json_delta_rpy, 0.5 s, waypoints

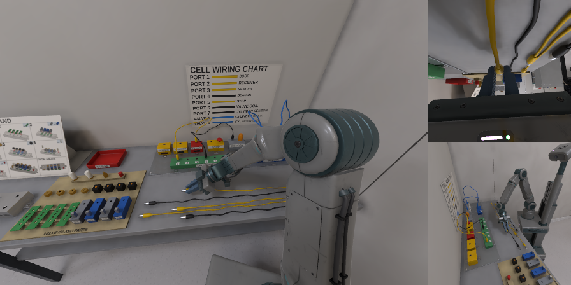R 339 369 42, -27 74 -62, -93 -37 -4, 13. Base. Head 14 37. Camera 8 172 579, 77 20 -61, 25 -97 0

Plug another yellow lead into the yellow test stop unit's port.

{"arm": {"position": {"x": 70.6, "y": -18.8, "z": 87.9}, "rotation": {"roll": -15.7, "pitch": -21.3, "yaw": 22.2}, "grip": 0.00}, "base": {"forward": -0.1, "left": 0.0, "turn_left": 0.0}, "head": {"pan": 0.0, "tilt": 0.1}}
